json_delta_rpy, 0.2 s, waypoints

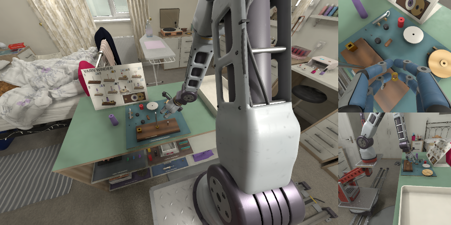R 748 64 892, 38 40 -83, 73 -68 1, 0, tips 18 -10 143, 18 6 142, -18 15 146, -18 -15 146. Base. Head -16 47. Camera 269 168 1420, 65 -18 -74, -27 -96 0

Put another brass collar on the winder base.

{"arm": {"position": {"x": -43.8, "y": -1.2, "z": 3.7}, "rotation": {"roll": 0.0, "pitch": 0.0, "yaw": 3.0}, "thumb": {"thumb_x": 0.0, "thumb_y": 0.2, "thumb_z": 0.0}, "index": {"index_x": 0.0, "index_y": -0.6, "index_z": 0.6}, "middle": {"middle_x": 0.0, "middle_y": -11.6, "middle_z": -4.2}, "ring": {"ring_x": 0.0, "ring_y": 11.3, "ring_z": -4.2}}, "base": {"forward": 0.0, "left": 0.2, "turn_left": 0.0}}
